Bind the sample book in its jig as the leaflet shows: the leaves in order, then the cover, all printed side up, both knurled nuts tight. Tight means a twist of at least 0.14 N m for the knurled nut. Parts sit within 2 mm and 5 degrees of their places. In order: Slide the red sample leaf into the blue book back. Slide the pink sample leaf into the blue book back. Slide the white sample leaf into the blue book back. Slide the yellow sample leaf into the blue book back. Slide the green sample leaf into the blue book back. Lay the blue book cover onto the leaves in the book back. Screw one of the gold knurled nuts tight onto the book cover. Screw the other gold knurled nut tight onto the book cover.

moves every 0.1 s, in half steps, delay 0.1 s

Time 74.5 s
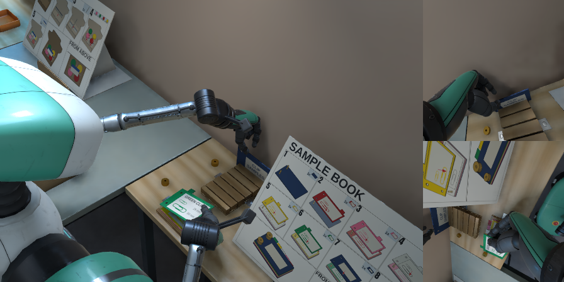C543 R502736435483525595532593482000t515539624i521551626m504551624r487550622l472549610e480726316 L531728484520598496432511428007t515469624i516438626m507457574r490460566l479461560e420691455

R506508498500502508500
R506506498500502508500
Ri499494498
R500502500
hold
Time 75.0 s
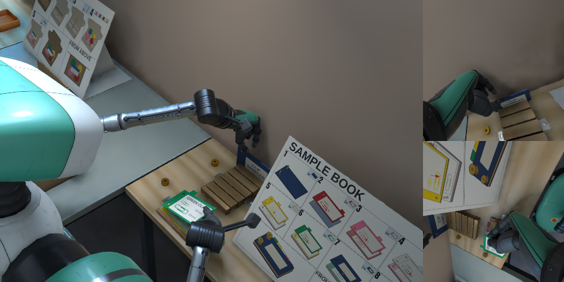C543 R503737435483524596527594481000t514538624i521550626m504551624r487549622l472549610e480726316 L531728484520598496432511428007t515469624i516438626m507457574r490460566l479461560e420691455

Rt501515495m500499500r501497499
hold
hold
hold
R500502500500498500500 L500512498
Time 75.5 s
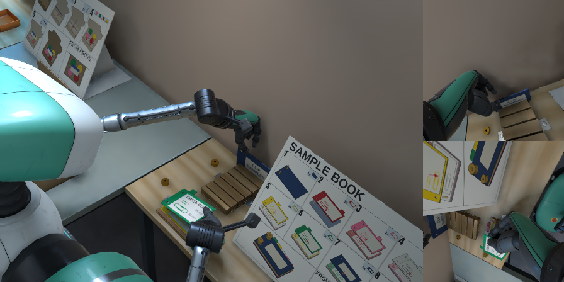C543 R503737435483524596527594481000t515539624i521552626m504551625r487549622l472549610e480726316 L531728484520598496432511428007t515469624i516438626m507457574r490460566l479461560e420691455

R500504498498498498500 L500526496
R500506498 L500534496
R498506500 L500528500
R498508500 L498518500
R498510498 Lt500498501i500504500
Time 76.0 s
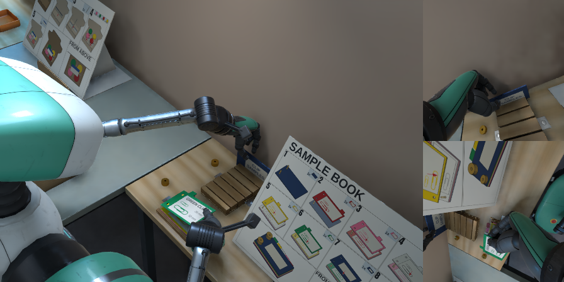C543 R503739435483525595528594481000t515539624i521552626m504551625r487549622l472549610e480726316 L531734484520598495432510428007t515469624i516438626m507457574r490460566l479461560e420693454

R500512498 Lt500496501i500506500
R500512498500502500500 Lt500496500
R500508500 Lt500494500i501506500
Lt500494500i501506500
Rt501514495r501496498 Lt500495500i501506500
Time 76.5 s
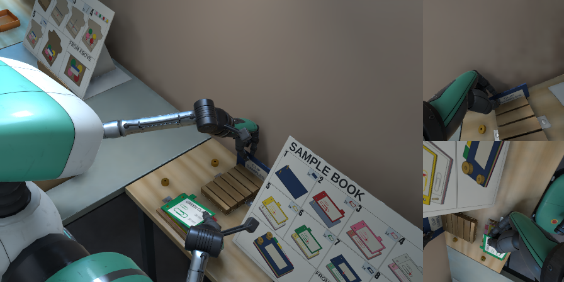C543 R503742435483525595528594480000t515539624i521552626m504551625r487549622l472549610e479726316 L531734484520598496432511428000t515463625i516445626m507457574r490460566l479461560e420693454

Lt500494499
Li501506498
L500500500t501491497i501508497m500500497r500500497l500500497
Ll501500497
Li501506498m500500497
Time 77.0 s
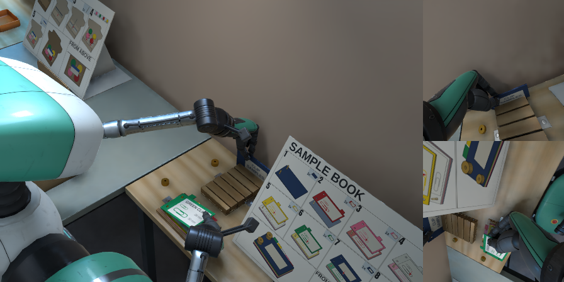C543 R503742435483525595528594480000t515539624i521552626m504551624r487548622l472549610e479726316 L531734484520598496432511428000t515462625i517449625m507456572r491460564l479461558e420693454

Rt500510496i500495498r500498499 L500498500t501491497m500500497r500500497l501499497
R498498500t500503499i500498500r500499500 L500488500
R498496500t500499500i500501500m500501500r500501500l500501500 L500476498m500500497r500500497
R498492500496500500500m500502500r500502500l500502500 L500460498m500500497r499499497l500500498
R498490502490498500500t500499500i500502500m500503500r500502500l500503500 L496456498
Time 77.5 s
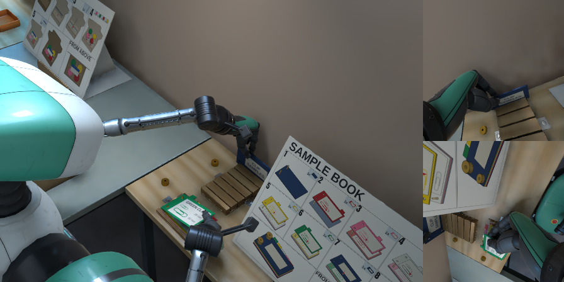C543 R503741435483526595528594480001t515537625i521553626m504552624r487549622l472550610e479726316 L531730484520598496432511428000t515462625i517449625m507456568r490460559l479460554e420692455

R498492504482496499500t500498500i500502500m500503500r500503500l500503500 L492456496496500504500i500505498m500500497l500499498
R500496506476496499500t500494500i499507500m500506501r500507500l500507500 L488460492492502508500
R502496506472496499500t500493500i500511500m500509501r500513500l500515500 L482470487488502510500m500499498r500499499l500499499
R502496504474496499500t500496500i500508500l500512500 L475484481484502514500
R506502496482496501500i501504499l500507500 L471494479484504516500
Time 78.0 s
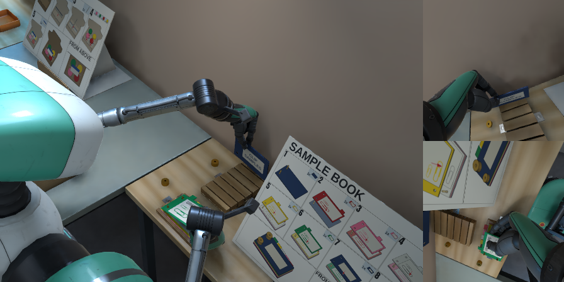C543 R503740436481542589529589464015t515531625i520561626m504560625r487559622l472561610e483725324 L528722482515598490431503428000t515463625i517450625m507456564r490459558l478459552e420690456

R514508484e516496496 L471496479484504516500
R521508475498500500500e513498478 L471496481484504516500
R523504473 L471496481482504517500t502490497i501503499r500499500
R519496477506500496500 L471496481482504517500
R514490486514498494500 L469498481483504519500
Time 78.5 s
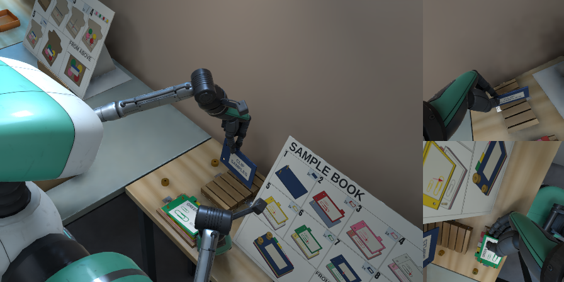C543 R508741431480546587530587461017t515531625i521563625m504563625r487563622l472565610e487724322 L519721475499596474430481432000t515463625i517450625m507455564r490458557l478459552e420688458

R508482492522498487500 L471498479485504518500e502488506
R504476498530498483500 L471498479484504516500
R502474498533498481500 L471496481484504516500
R504474500533498481500 L471496481482504517500
R504474500533498481500 L471498479482504517500
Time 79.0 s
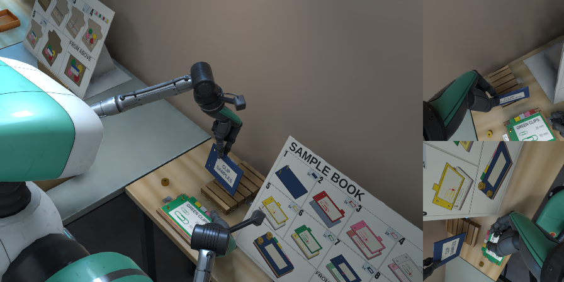C543 R509735430483526595543589483017t515531625i521563625m504563625r487563622l472565610e483725311 L511720470484591461432461438000t515463625i517450625m507455564r490458557l478459552e420686458

R504474500533496481500 L471498479482504517500
R502474500534496483500e491494458 L471498479484504516500
R502472500534498483500e493494462 L471498479484504516500
R502474500533498481500 L471498481485504518500
R504474502533496481500 L471498481483502519500
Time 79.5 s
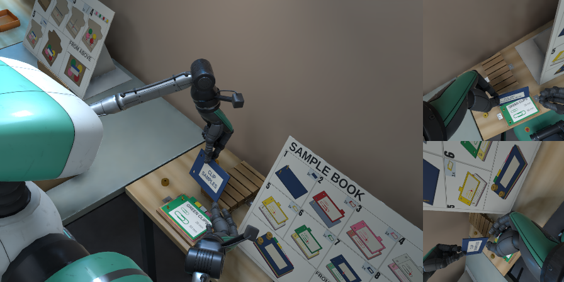C543 R510728431483500598557581510017t515531625i521563625m504563625r487563622l472565610e480724301 L503720464470581449437443447000t515463625i517449625m507455564r490458557l478459552e421685458

R504474502533496481500 L475498481484502514500
R504476502532498483500 L477500483486504512500
R502480500528498485500 L482498487490504510500
R502484502522498489500 L486498490492502508500
R502492500512500494500
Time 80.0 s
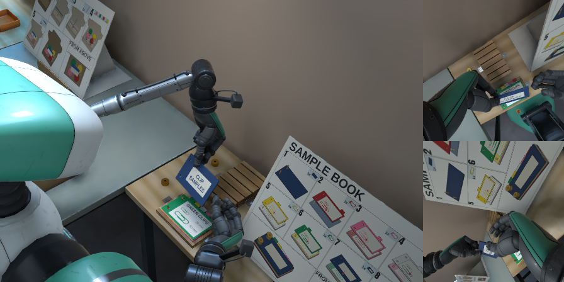C543 R511721431478479595567568530017t515531625i521563625m504563625r487563622l472565610e480723297 L498719460461571442443432455000t515463625i517449625m507455564r490458557l478459552e422685458

L498500498498500502500
R500498500500500500500
hold
hold
hold
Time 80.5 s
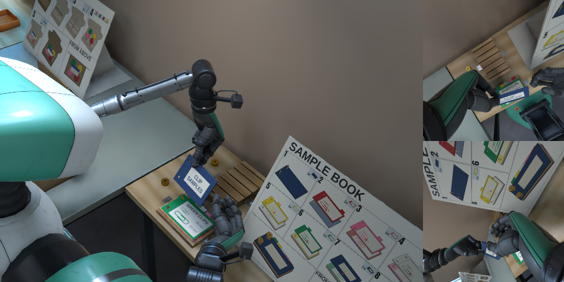C543 R511721431478477595568566532017t515531625i521563625m504563625r487563622l472565610e480723297 L497719459460570441443431455000t515463625i517449625m507455564r490458557l478459552e422685458

R492500506504502494500
R484500512508506486500
R477500523507506482500
R475498529508506484500
R477498535
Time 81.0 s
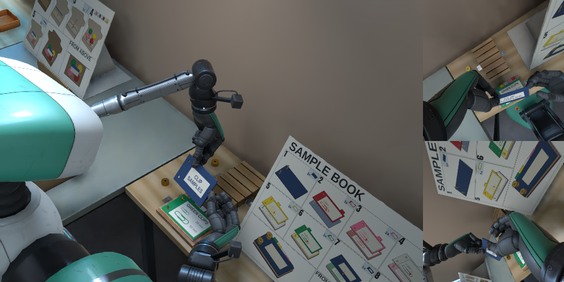C543 R507720435479475594575557532017t515531625i521563625m504563625r487563622l472565610e471725303 L497719459460570441443431455000t515463625i517449625m507455564r490458557l478459552e422685458

R481500535
R489498524
hold
hold
Rt500504500i500498500m500497500r500496499l500496500
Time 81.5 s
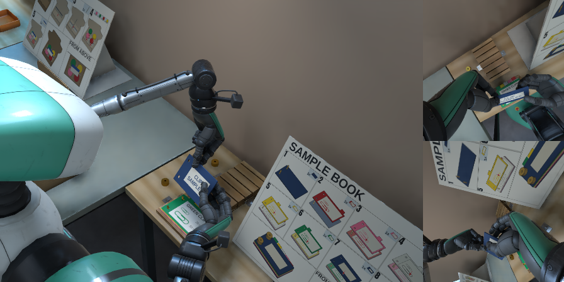C543 R504720440479474594576556532017t515531625i521563625m504563625r487563622l472565610e467726308 L497719459460570441443431455000t515463625i517449625m507455564r490458557l478459552e422685458

Rt500506500i500496500m500495500r500493499l500494500
Rt500506500m500495500l501494500
Rt500506500i500496500m500495500r500495500l501494500
Rt500505500i500496500m500495500r500495500l500494500
Rt500506500i500496500m500495500r500495500l500495500
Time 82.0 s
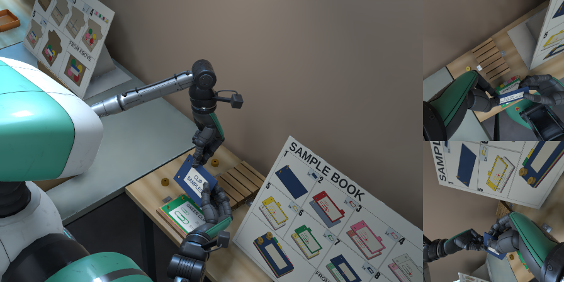C543 R504720440479474594576556532003t515539625i521558625m504555626r487555622l472556610e467726308 L497719459460570441443431455000t515462625i517449625m507455564r490458557l478459552e422685458

Ri500495500m500495500r501496500
Rt500502499i500497500m500499499
R500500500t501507497i500498499m500498498r500498500l500498500
Rt501512495i499497498m501498498
Rt501516494i499495497m501496498
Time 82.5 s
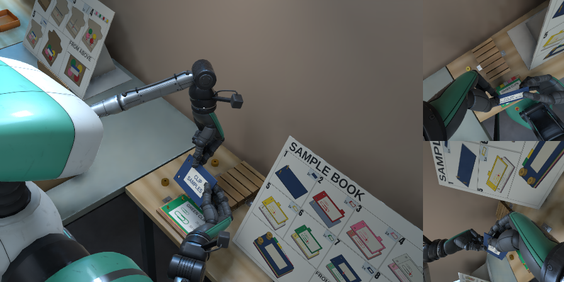C543 R504721440479474594576556532000t515541624i521556625m504554625r487551622l472552610e467726308 L497719459460570441443431455000t515462625i517449625m507455564r490458557l478459552e422685458

Rt501514495i499494497r501498499
Rt501513496i500493498
Rt501512496i500493498
hold
Lt502492498i500503499
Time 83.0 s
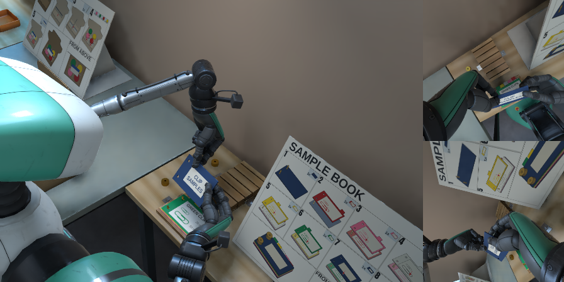C543 R504720440479474594576556532000t515542624i521557625m504554625r488551621l472552610e467726308 L497719459460570441443431455000t515463625i517449625m507455564r490458557l478459552e422685458

Lt501497499i500501500
Lt500501500i500499500
Lt500501500
Lt500502500i500498501
Lt500502499i499496501
Lt500504499i499491501m500500502r500501501l500501501
Lt500506499i498487500m500501505r500500503l500500503
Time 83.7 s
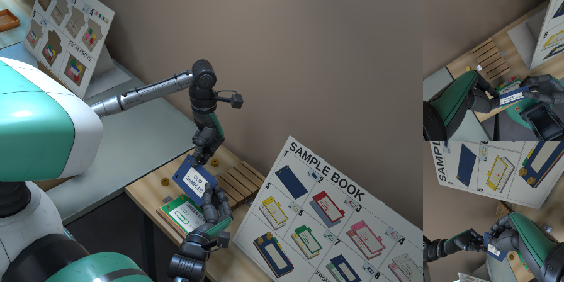C543 R504720440479474594576556532000t515542624i521557625m504554625r488551621l472552610e467726308 L497719459460570441443431455000t515466625i517448626m507455564r490458557l478459552e422685458

Lt500504500i498490500m500501507r500500504l500500503
Lt500499500i499495499m500501507r500501504l500501503
Lm500500502r500500503l500500503
Lm500500502r500500502l500500502
L500498502i500501500m500500502r500500502l500500502
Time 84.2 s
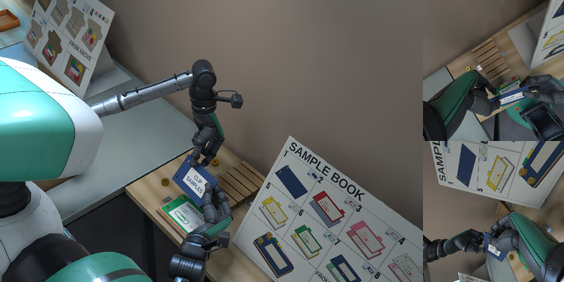C543 R504721440479474594576556532000t515542624i521557625m504554625r488550621l472552610e467726308 L497719459460570441443431455006t515468624i515438626m507457572r490458563l478460557e422685458

L504488514502500500500
L507480524506498498500t500502500i500498499r500500502
R500504498494500506500 L495494524514494494500t500508500i499492499r500501501
R498510494486502512500 L477518519524490489500t500509500i499490500r500501501l501501501
R496516492479502519500e500500498 L462534515530488485500r500501501
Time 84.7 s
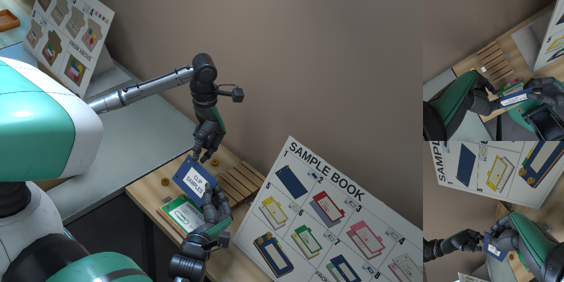C543 R504721440480476595575559531000t515542624i521557625m504554625r488550621l472551610e467726308 L497718464464575445443435449011t515472624i515435625m507457574r490459565l478460558e418686460

R496518492475502523500e506500500 L458536513532488485500
R496520492473500527500e520500501 L460538511530488485500i500499500
R496520492473500527500e530498503 L462538511530486485500
R496522492473500527500e540498505 L462540511530486485500
R496522492471500527500e534498511 L462538513530488487500
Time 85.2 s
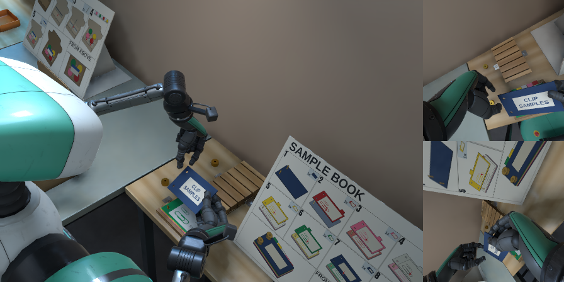C543 R503727438484494599560578514000t515542624i521557625m504554625r488550621l472551610e472726308 L488728468480592465443460428019t515477624i515429626m507457574r490460566l479461559e398692461

R498522492471500527500e535498517 L460540513530488487500
R498518494473500525500t499512495e529498521 L462538513530488485500
R498520494473500525500e523500525 L462540511530488485500
R496520494473500525500e515500530 L464538509530488487500
R498516494477502521500e511500528 L468532509524490489500
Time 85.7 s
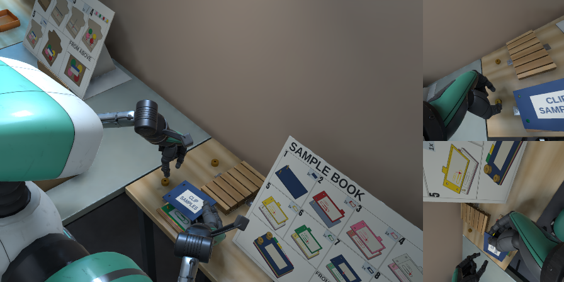C543 R503733436484515598541591492000t515542624i521557625m504554625r488550621l472551610e478726313 L479738472495599489448488416019t515477624i515429626m507457574r490460566l479461559e381695459

R498512496482500517500 L478522507518492491500
R500508498 L488512502510496496500
L496504500
hold
hold
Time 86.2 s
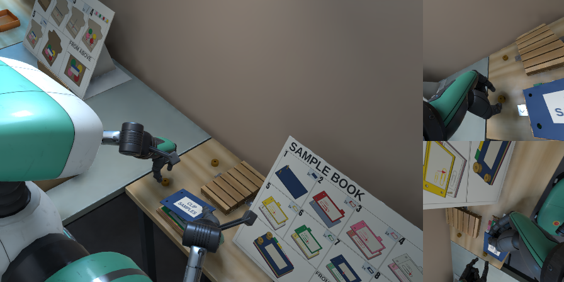C543 R502736435482523596532593483000t515542624i521556625m504554625r488550621l472551610e479726316 L475742474500600500451500413019t515477624i515429626m507457574r490460566l479461559e377695458

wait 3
R500504500500500498500 L500516500
R500506500502500496500 L500530502
R500508500502500494500 L500536502
R500508498502500494500 L500530502t500497500i500504500
R500510498t500511496i499492497m500497499 L500520500t500495500i500506500
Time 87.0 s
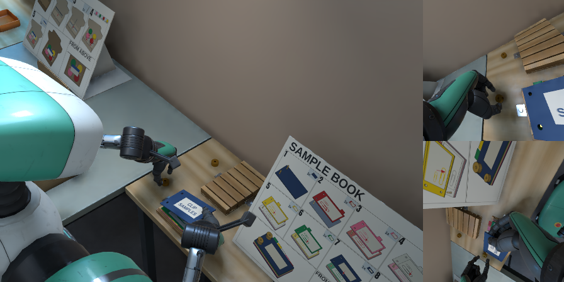C543 R502737435483523596534593484000t515542624i521556625m504554625r488550621l472551610e479726315 L475747474500600500451500413019t515477624i515429626m507457574r490460566l479461559e377696457

R500510498500502498500 Lt500495500i500506500
R500510500 Lt500496500i500506500
R498510500 Lt500496500i501506500
R498508498 Lt500496500i501506500
Lt500500499i500502500
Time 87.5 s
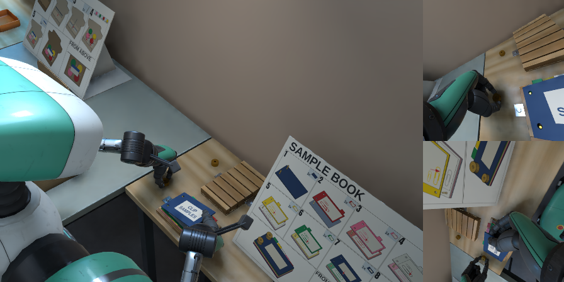C543 R502740435484523596536592484000t515542624i521556625m504554625r488550621l472551610e478726314 L475750474500600500451500413009t515471625i515438626m507457574r490460566l479461559e377697457

Lt501495499i501506498m500500499r500500499
Lt501490497i502511496m500500497r500500497l500500498
Lt501486496i502513495l501500497
Li501511496m500500497r500500497
R500498500 Lt502486496i502511496m500500497r500500497l501499497
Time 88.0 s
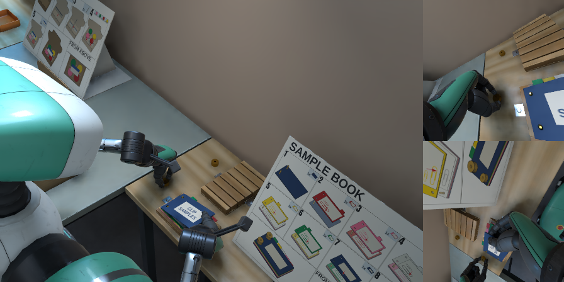C543 R502740435484523596536592484000t515542624i521556625m504554625r488550621l472551610e478726314 L475750474500600500451500413007t514470624i516440625m507457571r490460563l479461557e377697457

Li502512496m500500497r500500497
Lm500500497r500500497l500500498
Lm500500497r500500497l500500498
Rt500506498i500496498m500498499 L500486498e498490506
R500498500t499500500i500499500m500499500r500499500 L500462498m500500497r500499498l500499498
